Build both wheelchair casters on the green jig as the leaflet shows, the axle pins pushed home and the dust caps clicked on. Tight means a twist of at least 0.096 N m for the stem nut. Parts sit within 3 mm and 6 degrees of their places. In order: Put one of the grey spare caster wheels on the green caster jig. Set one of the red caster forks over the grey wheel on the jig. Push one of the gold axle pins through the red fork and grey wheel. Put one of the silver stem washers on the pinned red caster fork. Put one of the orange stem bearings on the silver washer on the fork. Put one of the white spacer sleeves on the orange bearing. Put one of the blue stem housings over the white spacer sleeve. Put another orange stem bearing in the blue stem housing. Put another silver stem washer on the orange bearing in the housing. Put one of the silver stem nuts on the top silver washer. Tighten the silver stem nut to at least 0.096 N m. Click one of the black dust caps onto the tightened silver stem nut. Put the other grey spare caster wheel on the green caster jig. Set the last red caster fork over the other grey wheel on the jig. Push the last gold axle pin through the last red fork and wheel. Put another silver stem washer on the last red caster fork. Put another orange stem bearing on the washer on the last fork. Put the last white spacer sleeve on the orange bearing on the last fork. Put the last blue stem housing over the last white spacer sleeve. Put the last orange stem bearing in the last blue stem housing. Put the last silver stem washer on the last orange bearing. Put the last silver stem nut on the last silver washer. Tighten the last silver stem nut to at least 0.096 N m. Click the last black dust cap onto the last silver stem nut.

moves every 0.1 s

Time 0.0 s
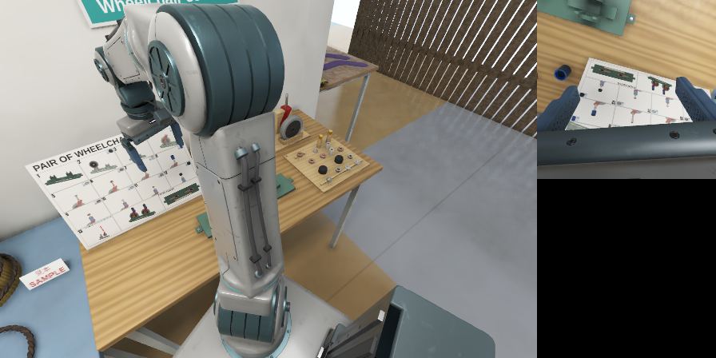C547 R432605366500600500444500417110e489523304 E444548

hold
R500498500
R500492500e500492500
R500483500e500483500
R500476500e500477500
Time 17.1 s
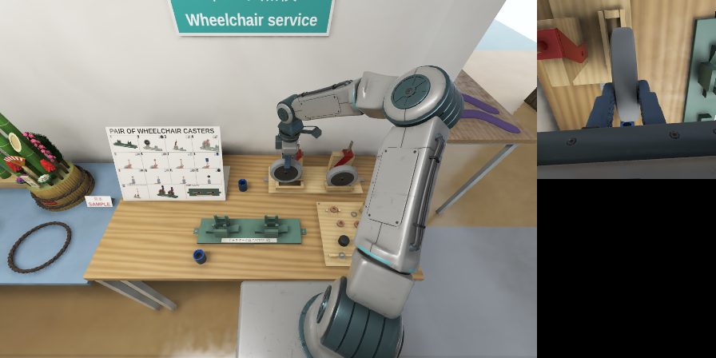C551 R517659395500600500499500400026e564556336 E500551

R448488458
R448490457
R448490457
R448490457
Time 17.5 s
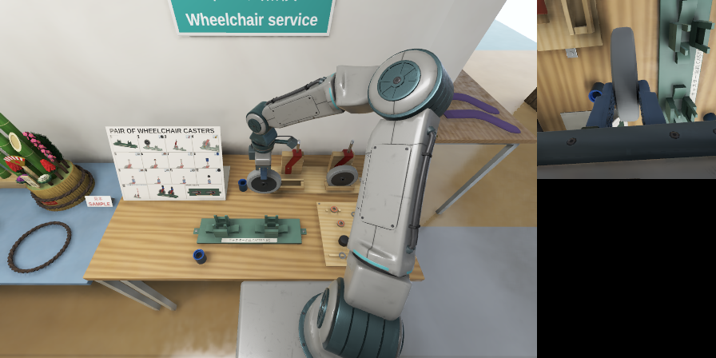C551 R496655378501600500499500400026e553549333 E500551

R448490457
R448490458
R448490458e469493496
R452490460
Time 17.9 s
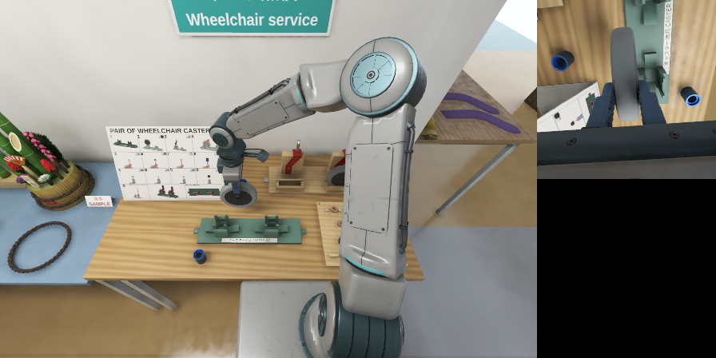C551 R474651361501600500499500400026e540544330 E500551

R458491465
R468493474
R479495484
R491498493
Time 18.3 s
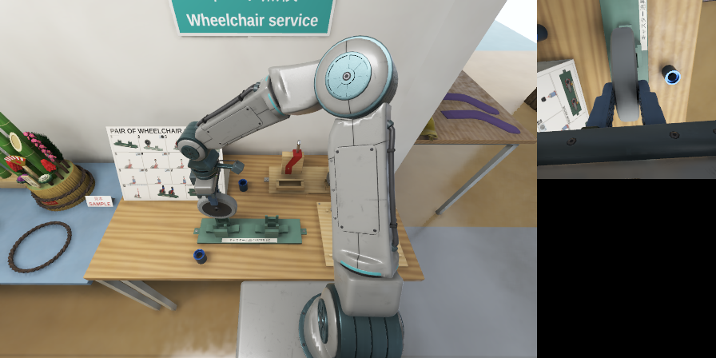C551 R461649351501600500499500400026e531543328 E500551

hold
hold
hold
R500506501
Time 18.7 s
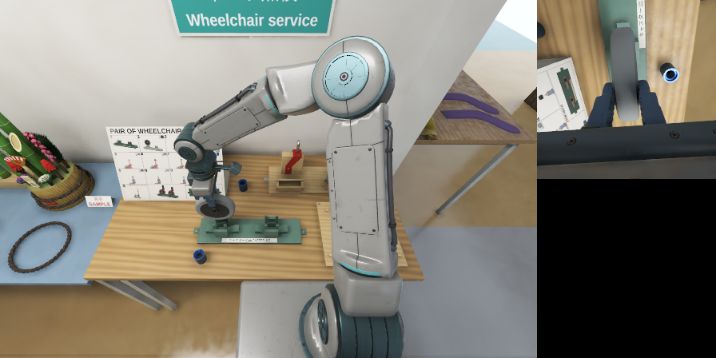C551 R460649350501600500499500400026e530543328 E500551

R500513502
R500523502
R500529501
R500532500
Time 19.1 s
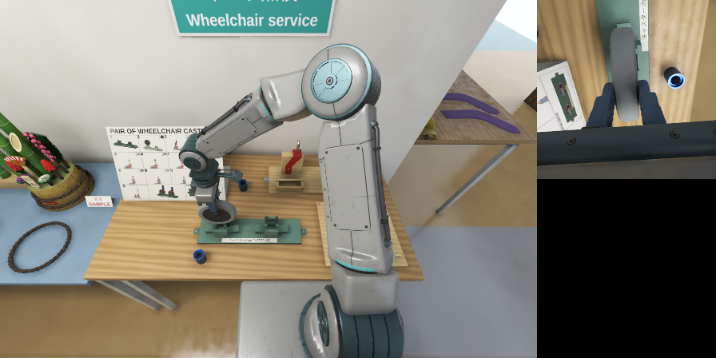C551 R460659350501600500499500400026e528547332 E500551

R500531500
R500527500e493516513
R501522500e495514511
R501517500e495511508
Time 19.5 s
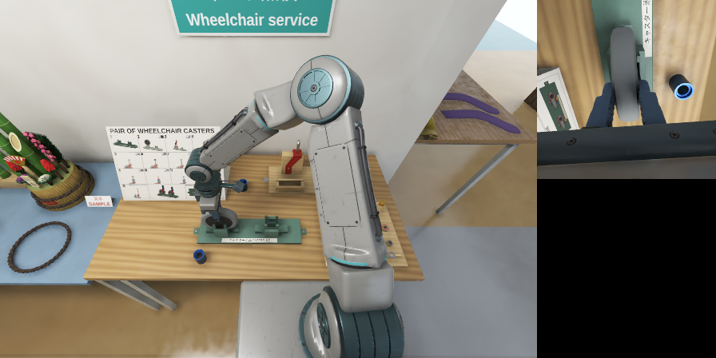C551 R460670351501600500499500400026e524553337 E500551

R500514500e494507505
R500512500
R500509500
hold
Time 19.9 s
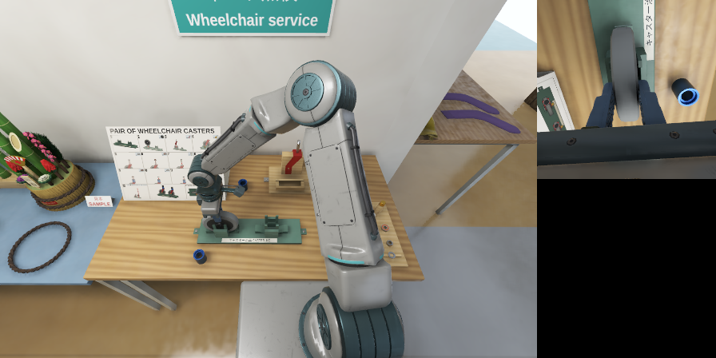C551 R460674351501600500499500400026e522555339 E500551

hold
hold
R500501500500500500524
hold
hold
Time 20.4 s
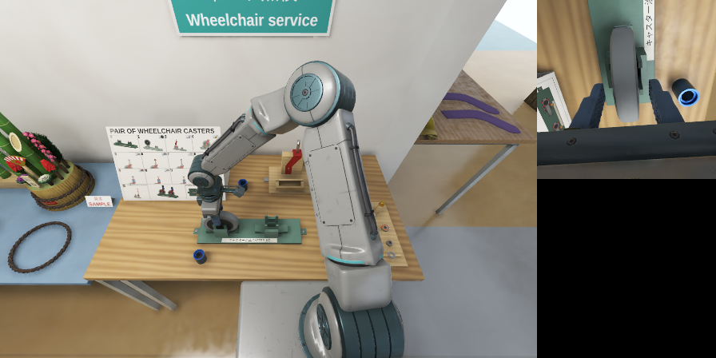C551 R460675351501600500499500400050e522556339 E500551

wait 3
R500492500
R501482500
R504468502
R511459506
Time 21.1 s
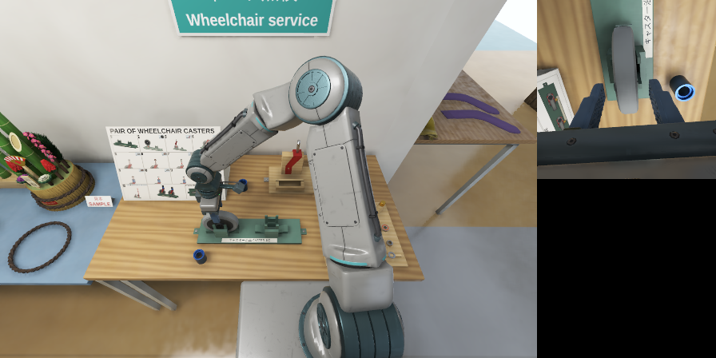C551 R460668351501600500499500400050e525552336 E500551

R528462516
R546472526
R557481533e547491491
R559485535499501500512
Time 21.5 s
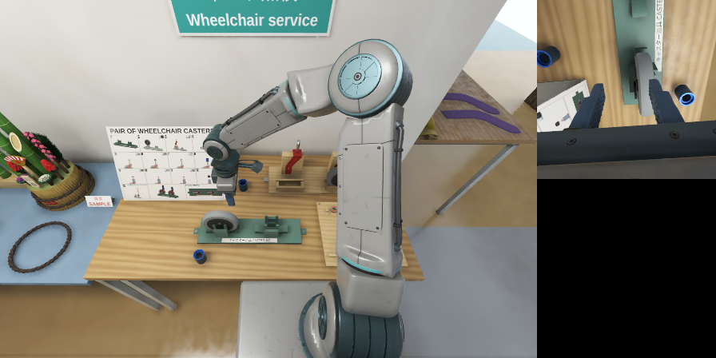C551 R476655360500600500499500400050e540545331 E500551

R559488535
R560489535
R560491535
R560492535e536504494
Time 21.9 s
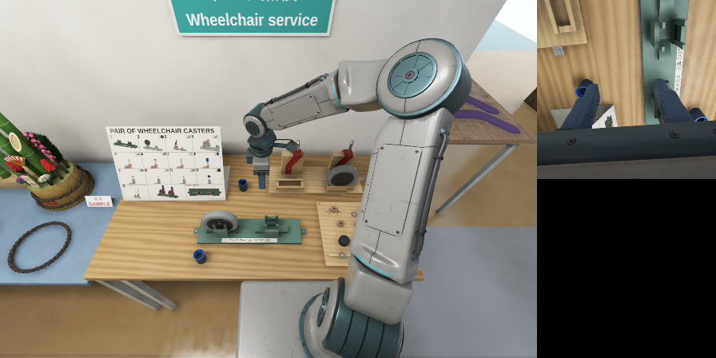C551 R500651374500600499498499400062e556544327 E500551

R560493536e535507496
R560494536e532509497
R560496535e529511498
R560497535e528514500
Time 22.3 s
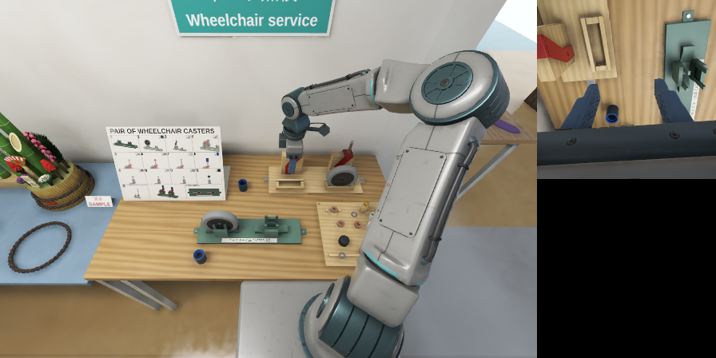C551 R524648387500600499498499400062e570548326 E500551

R561498536e527516502
R561499536e524519504
R560501535e522521506
R560503535501501500500e520524508
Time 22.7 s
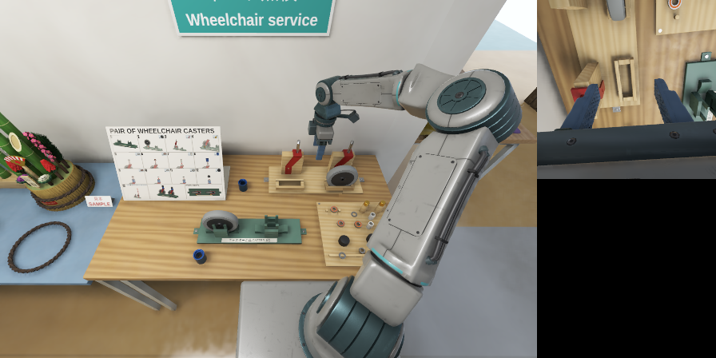C551 R549648401500600499498499400062e580555327 E500551

R560504536e518526510
R560505535e516529513
R556505533e512530515
R550505529e508529515
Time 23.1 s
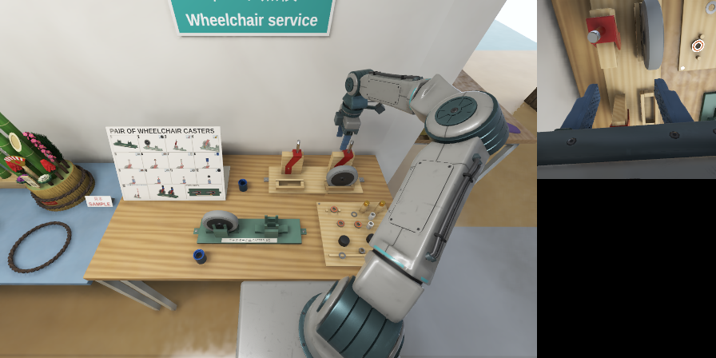C551 R573650415500600499498499400062e586567332 E500551

R536505522
R523503514
R510501507
hold
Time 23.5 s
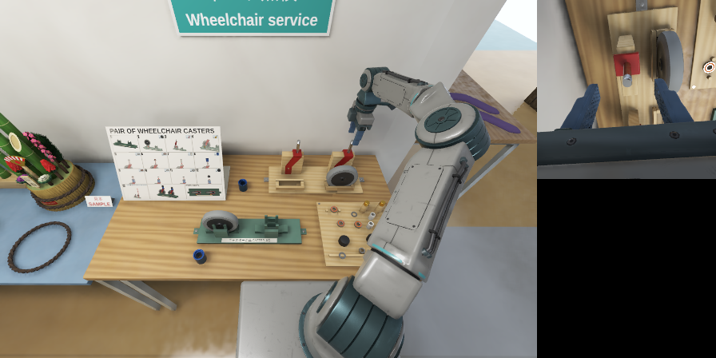C551 R584651421500600499498499400062e588574336 E500551

hold
hold
hold
R500506499
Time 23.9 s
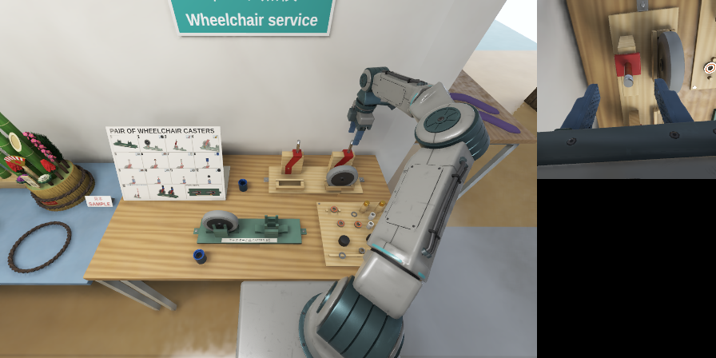C551 R584651422500600499498499400062e587574336 E500551

R500513499
R500523498
R499530498
R499533498
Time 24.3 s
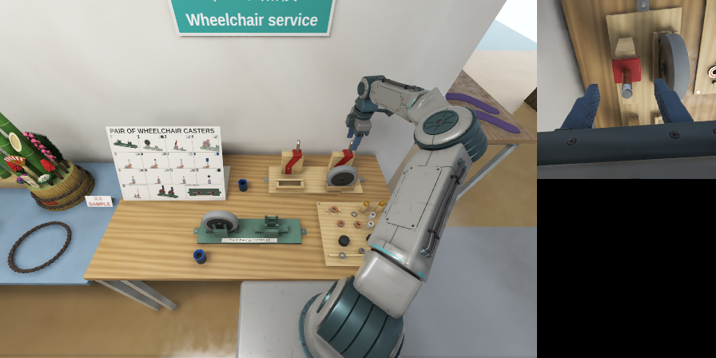C551 R584659421500600499498499400062e589577337 E500551

R499531500
R500527500
R500521500
R500514500
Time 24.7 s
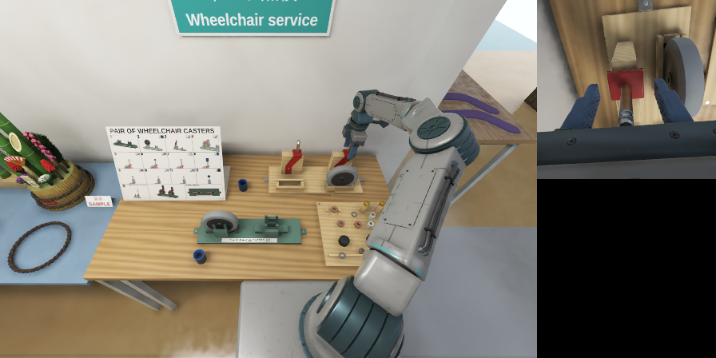C551 R584670421500600499498499400062e589582339 E500551

R500510499
R500506500
Re503504500
hold
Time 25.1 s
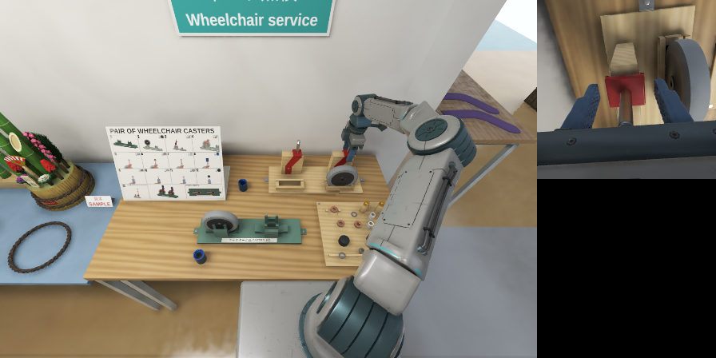C551 R584673421500600499498499400062e590584339 E500551

R501500500500499500460
R500500500500499500460
R499500500500500500460
R499500500500500500490
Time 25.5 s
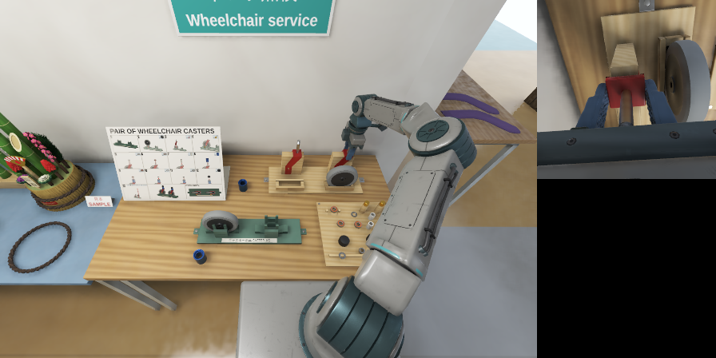C551 R584673421500600499498499400040e590584339 E500551

R500500500500500500490
R500500500500500500490
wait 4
R500491500
R500481500
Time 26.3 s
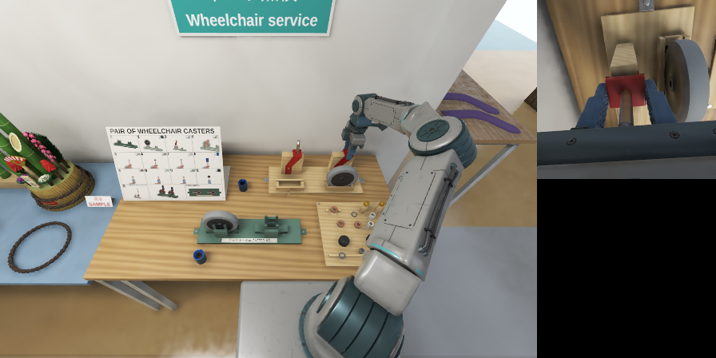C551 R584672421500600499498499400040e590584339 E500551

R500464500
R500452499
R500445500
R498445499
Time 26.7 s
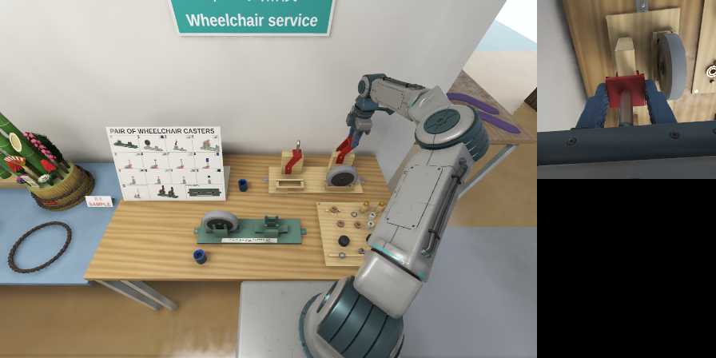C551 R584653421500600500498500400040e588575336 E500551

R491447495e494476489
R481451488
R465460478
R451468469
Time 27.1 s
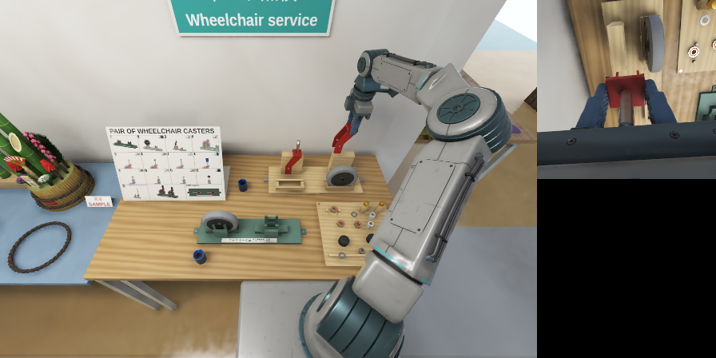C551 R574635415500600500498500400040e585563330 E500551

R441476464
R439479462e484466477
R439483462e483470479
R439486461e481472480
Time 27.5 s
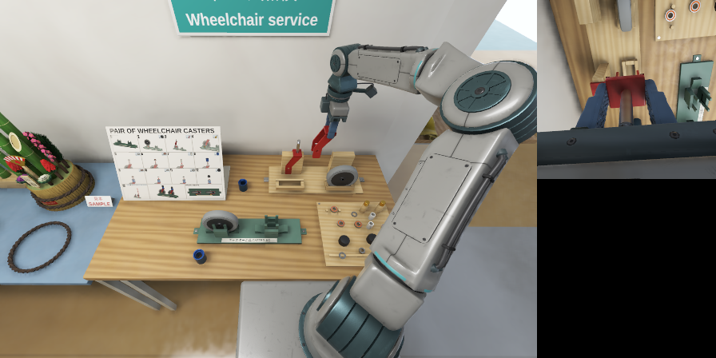C551 R550627400501600500498500400040e578549321 E500551

R438489461
R437492461
R437496462
R437499461
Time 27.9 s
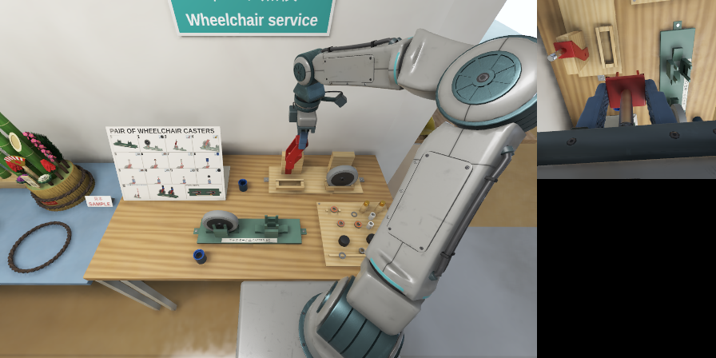C551 R524625385500600500498500400040e568539314 E500551

R437503461e475488495
R437506461
R438510462
R439513462
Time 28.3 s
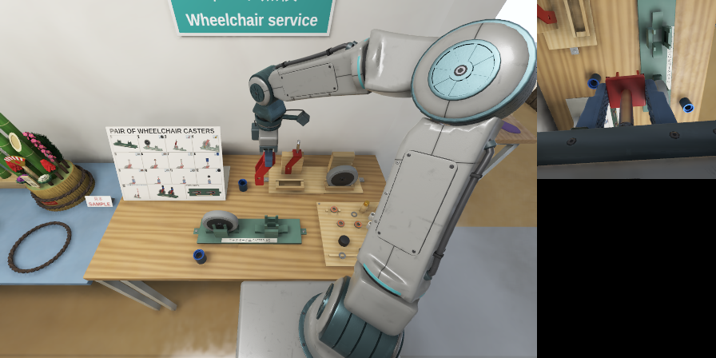C551 R499628370501600500498500400040e557534313 E500551

R440517462
R441519463
R444521466e469507517
R450520469500499501500
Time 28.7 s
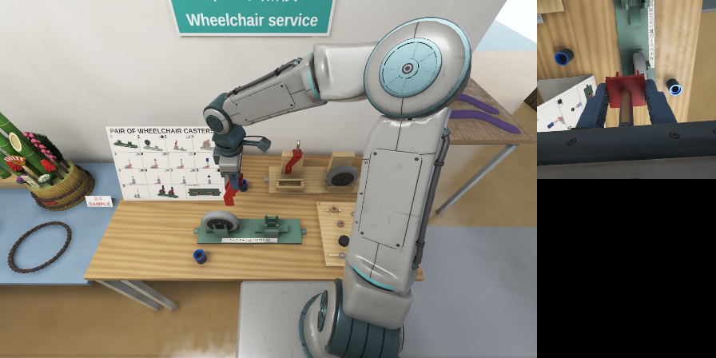C551 R476637356501600500498500400040e544535317 E500551

R463516477
R477510485
R490504493
hold
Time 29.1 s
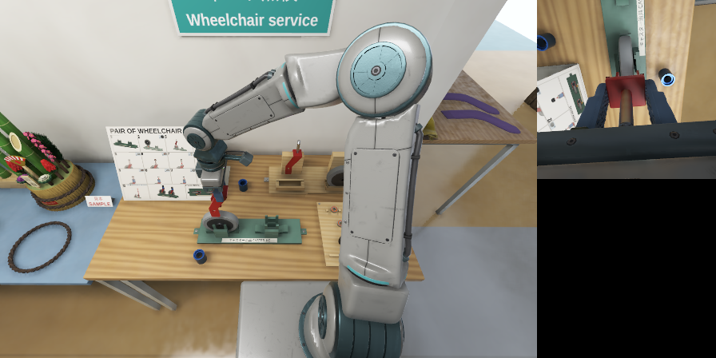C551 R467641350500600500499500400040e537537321 E500551

hold
hold
hold
R500505500
R500513500
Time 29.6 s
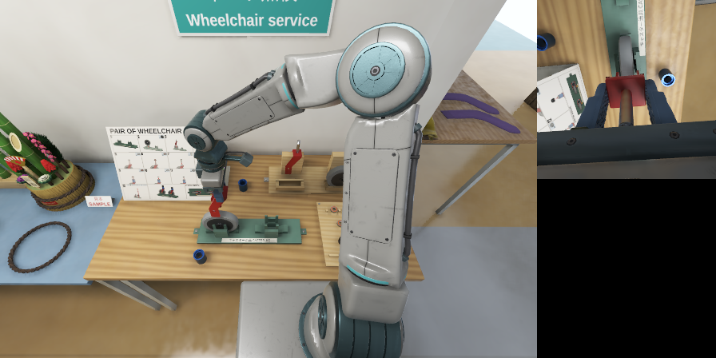C551 R467642350500600500499500400040e537537321 E500551

R500523500
R500529501
R500527500
R500522500
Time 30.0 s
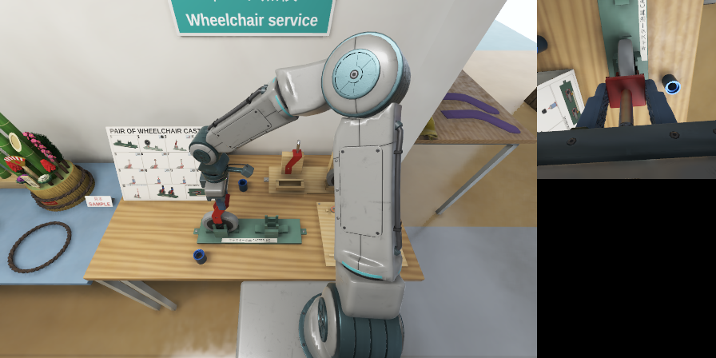C551 R467653350500600500499500400040e534541326 E500551

R500516499500500500500
R501514500
R500516500
R501520500
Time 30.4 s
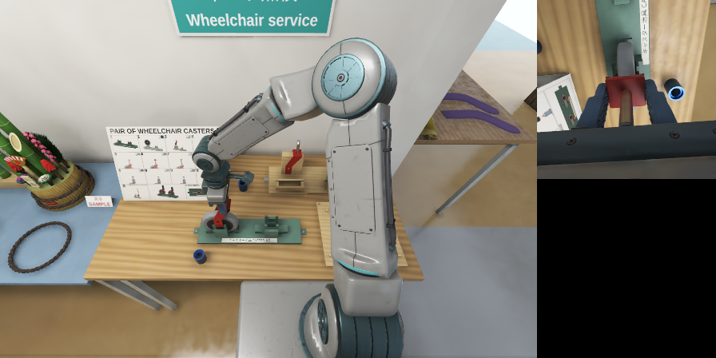C551 R467660351500600500499500400040e531544329 E500551

R500522499e495512512
R500519500
R500514500
R500510500
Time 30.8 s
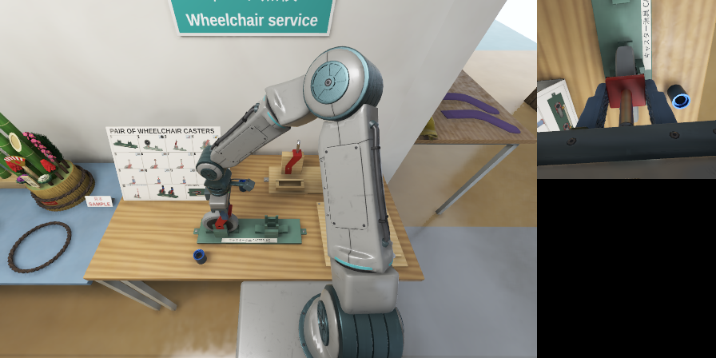C551 R467667351500600500499500400040e529548333 E500551

R500505499
hold
hold
R500502500500500500519
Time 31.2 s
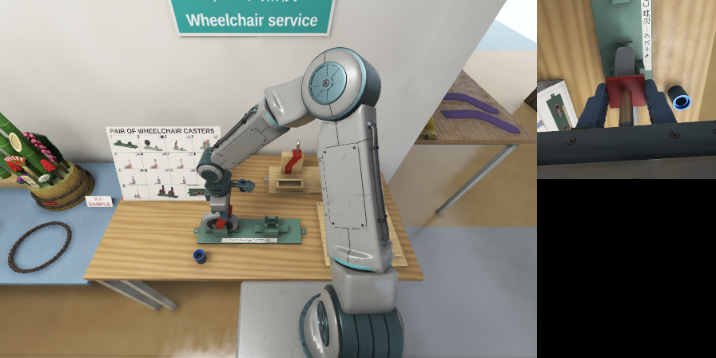C551 R467668350500600500499500400040e528549334 E500551

hold
hold
hold
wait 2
R500492500
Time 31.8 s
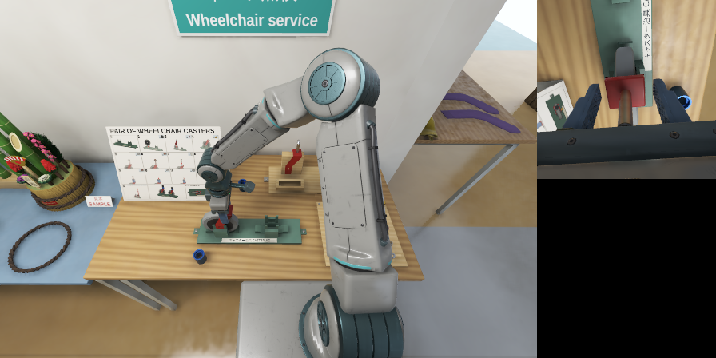C551 R467668350500600500499500400059e528549334 E500551

R500483500
R500469500
R500458500
R500451500
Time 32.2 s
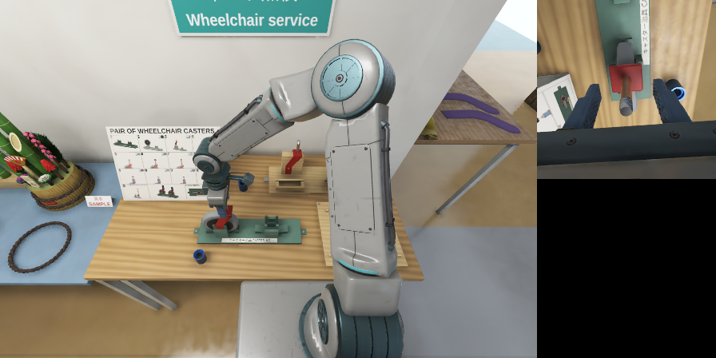C551 R467657351500600500499500400059e532543329 E500551

R501451499
R500462500
R500476500e508494492
R500489500e505499499
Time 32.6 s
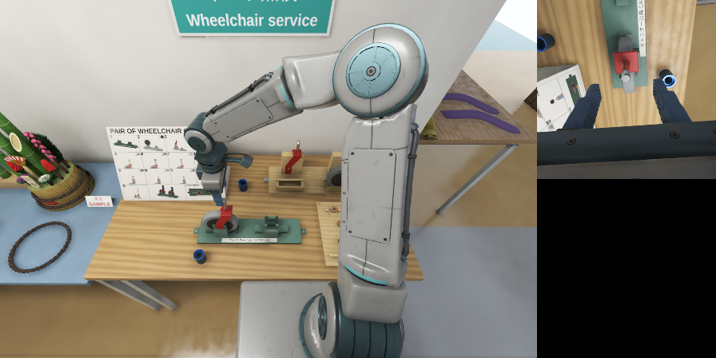C551 R467642351500600500499500400059e536537322 E500551

Re502500500
hold
hold
hold
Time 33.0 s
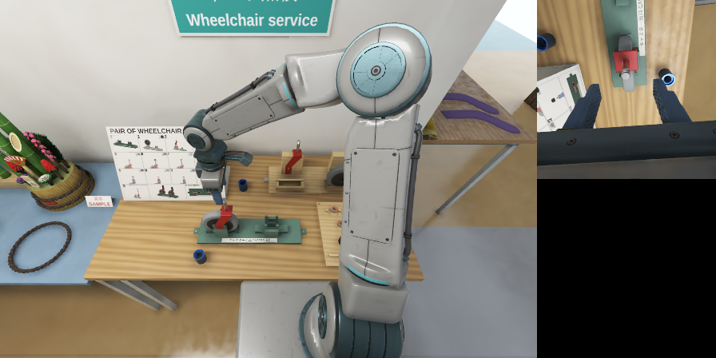C551 R467641350500600500499500400059e537537321 E500551

B496500500
B485500499
B473500497
R500499497500500500500 B468500497
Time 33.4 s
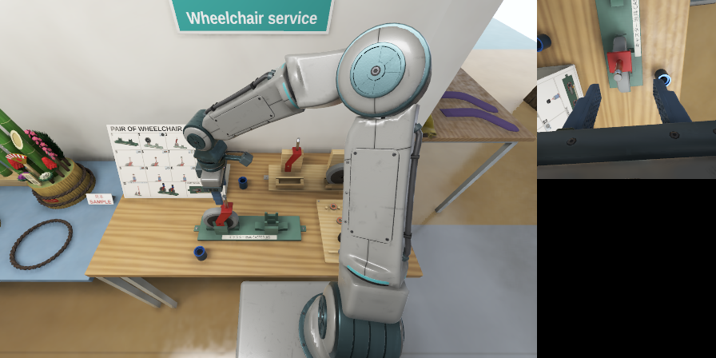C551 R467641350500600500499500400059e537537321 E500551

B477500497
hold
hold
hold
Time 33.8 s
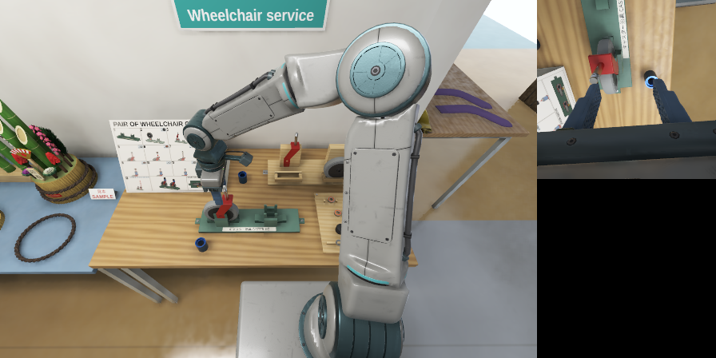C551 R467641350500600500499500400059e537537321 E500551

hold
hold
hold
hold
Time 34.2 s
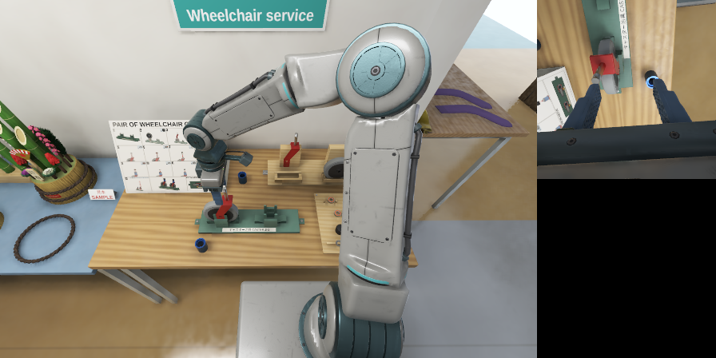C551 R467641350500600500499500400059e537537321 E500551

hold
R508502502500500498500
R518505505499501496500
R535510509499502492500
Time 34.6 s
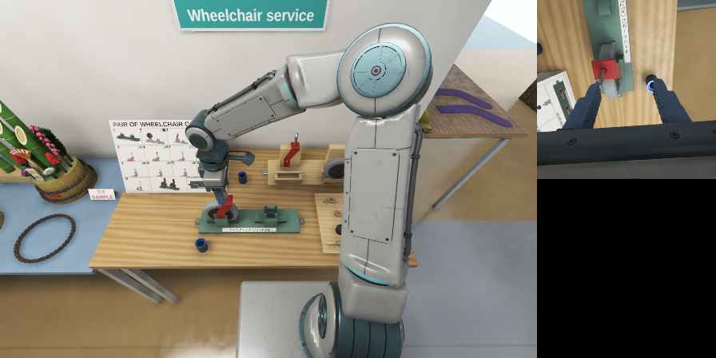C551 R470642351503600499498499400059e537537321 E500551

R550514512499503489500
R562517515498503486500
R567518517498503484500e512505506
R569518518498503483500e512507509
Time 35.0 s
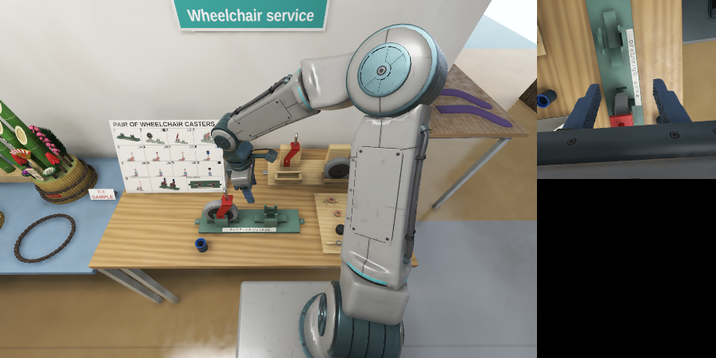C551 R493648357520598496494498400059e541538322 E500551

R569518517498504483479
R570518517498504484500
R569518517498503484500
R569518517498503483500
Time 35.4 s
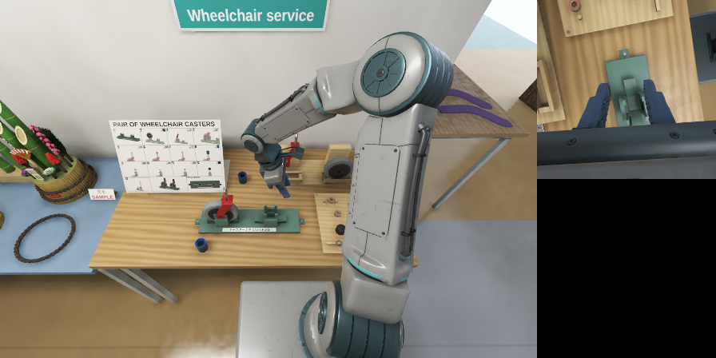C551 R521655363541591492488496401038e545542326 E500551

R569518517498503483500e510517518
R569517517498504483500e512520519
R569517518498504484500e512522520
R568517518499503484500e510523520
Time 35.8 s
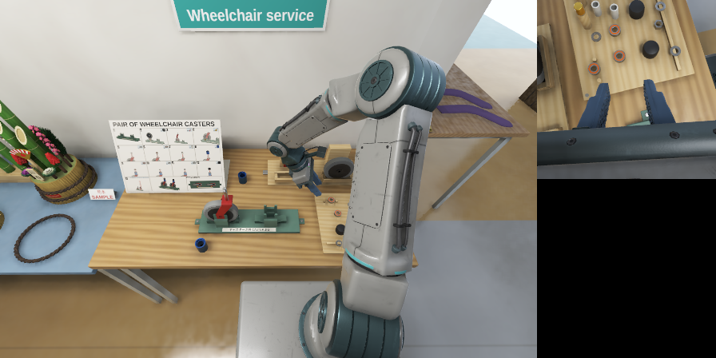C551 R549662369560579485482496402038e550549334 E500551

R567517518499503483500e510525520
R567517517498503483500e510528521
R567517517498503484500e511531521
R563515517499503485500e509531520
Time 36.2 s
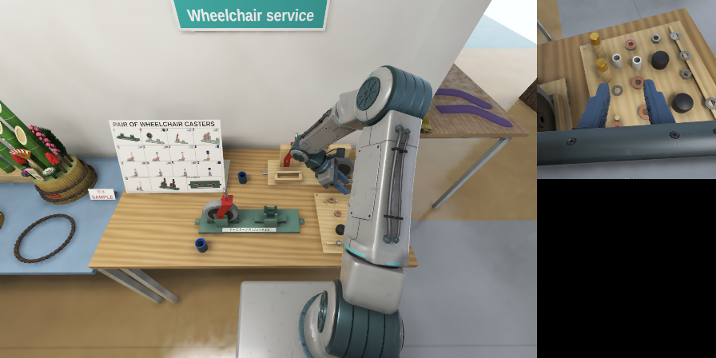C551 R576669376575563480477497403038e555560342 E500551

R557514515499503486500e509530517
R541510512499501489500e507524513
R527506507500501493500
R512502504500500497500
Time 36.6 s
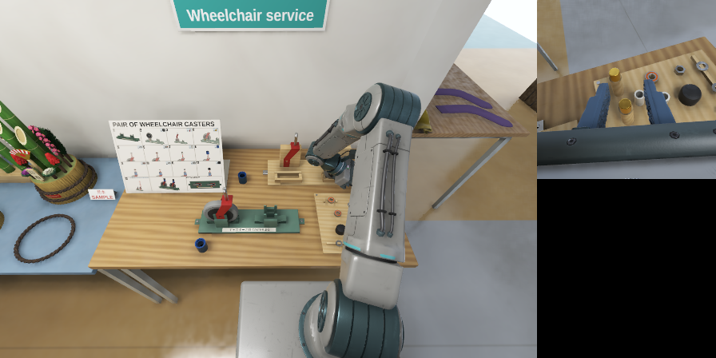C551 R594673380583550477474499404038e558570347 E500551

R504501501
hold
hold
hold
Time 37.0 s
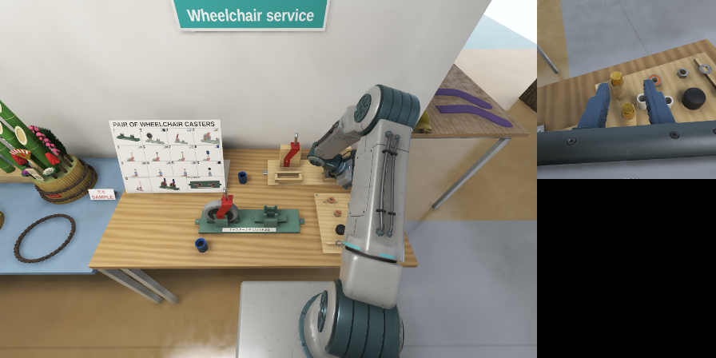C551 R595674380584550477474499404038e558570348 E500551

R500507501
R500514501
R500522500
R500524500
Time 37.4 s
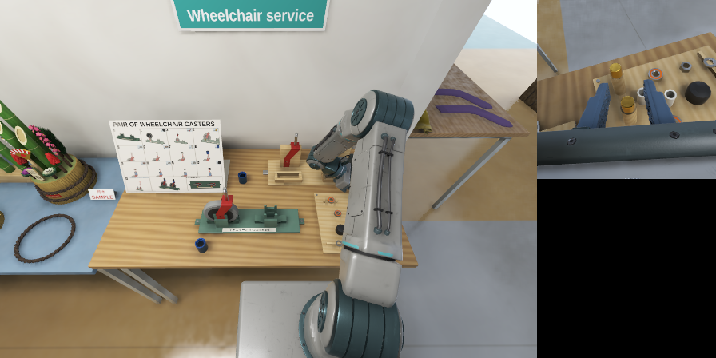C551 R595680380583550477474499404038e558574349 E500551

R500521500
R500514500
R500507500
hold
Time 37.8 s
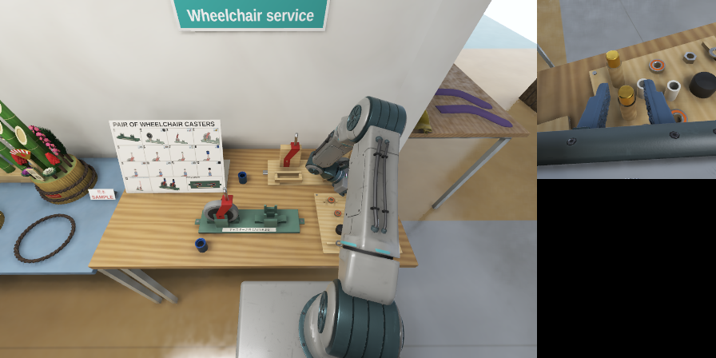C551 R595685380584550477474499404038e558579352 E500551

R500500500
R500499500500500500462
hold
hold
